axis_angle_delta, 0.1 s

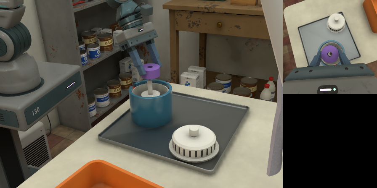R 526 43 169, 43 -17 -89, -39 -92 -1, 55. Camera 856 -758 525, -37 81 -45, 92 38 -6

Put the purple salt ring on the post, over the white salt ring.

position: -0.2 -0.5 0.0; rotation: -0.86 0.45 0.24 0.2; gripper: 4.6
